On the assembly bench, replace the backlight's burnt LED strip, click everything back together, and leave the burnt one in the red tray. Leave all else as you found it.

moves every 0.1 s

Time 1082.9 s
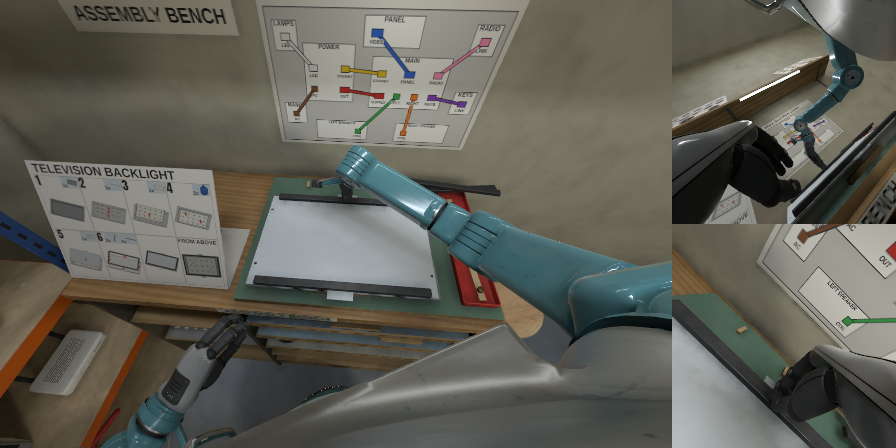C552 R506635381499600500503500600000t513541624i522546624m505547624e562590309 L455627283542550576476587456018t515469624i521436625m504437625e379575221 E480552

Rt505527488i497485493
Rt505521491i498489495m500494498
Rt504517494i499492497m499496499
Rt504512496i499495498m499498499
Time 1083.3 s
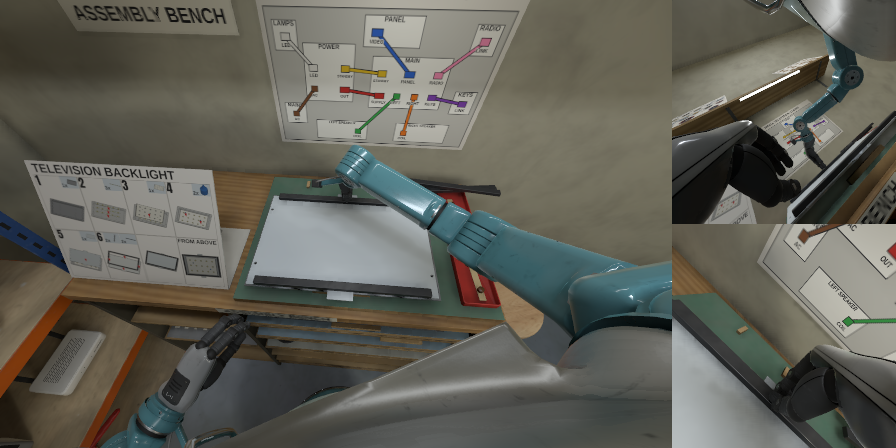C552 R506635381499600500503500600000t513540624i522545624m505547624e562590309 L455627283542550576476587456018t515469624i521436625m504437625e379575221 E480552

R503512501t503509497i499498499m500499500
R504500500t503503499i500503501m500505501
R506488501t503493500i501514502m499515502
R519480504501501500500t502485500i500521501m500519501
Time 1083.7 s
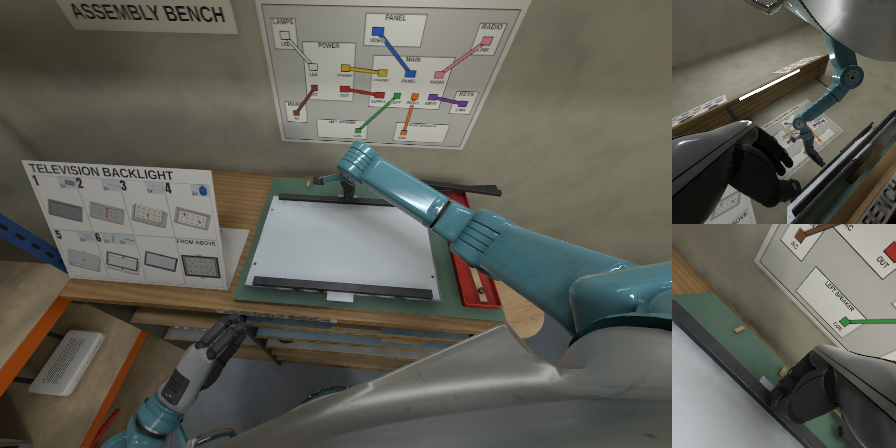C553 R508632381500600499503501600001t514538624i521553626m504555625e563589308 L455627282542550576476587456018t515469624i521436625m504437625e379575220 E480552

R534479506501502500500i500515500m500513500e528491502
R548489508500502500500i500513499m500510500
R553496511500502500500i500506500m500506500
R555500511500502500500
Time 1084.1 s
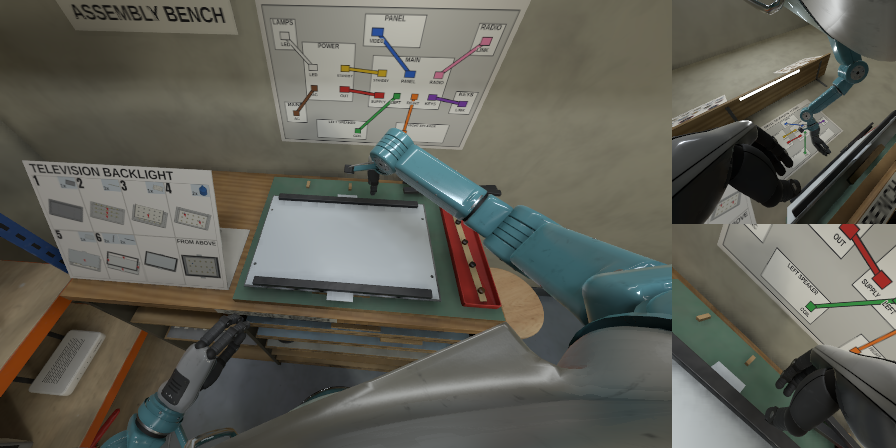C553 R528628385500600500506500600028t515525624i521569625m504569625e576586308 L455627282542550576476587456018t515469624i521436625m504437625e379575220 E480552

R555500510500502500500
R555500510500502500500
R555500511500503500500
R555500511500503500500
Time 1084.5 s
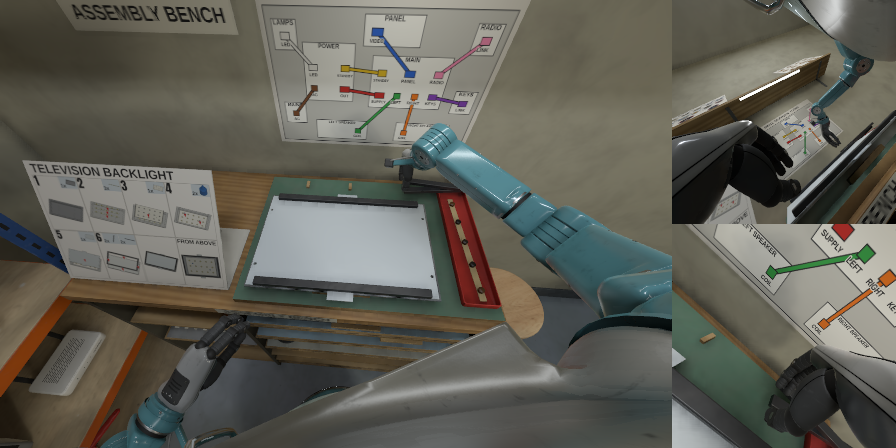C553 R551628390500600500510500600030t515525624i521569625m504570625e589583305 L455627282542550576476587456018t515469624i521436625m504437625e379575220 E480552

R555500511500502500500
R555500510500502500500e523486494
R555500510500503500500e520485496
R555500510500503500500
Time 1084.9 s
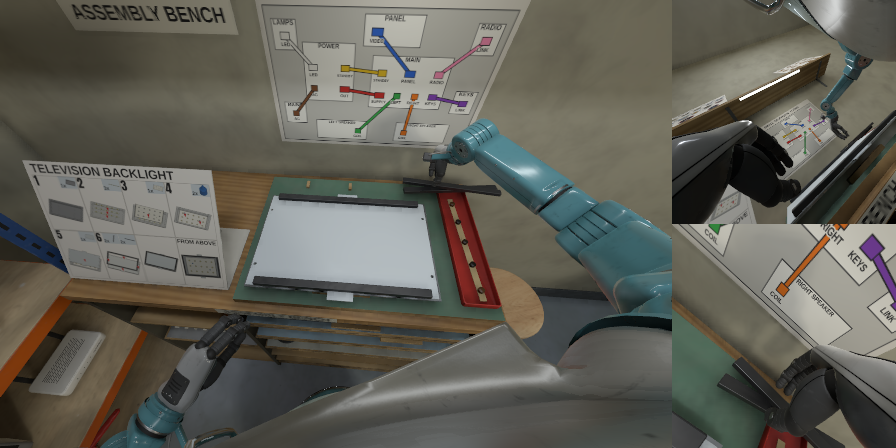C553 R574628394500600500513500599030t515525624i521569625m504570625e599577303 L455627282542550576476587456018t515469624i521436625m504437625e379575220 E480552

R552501510
R538508507500501500500
R522513504
R509511502
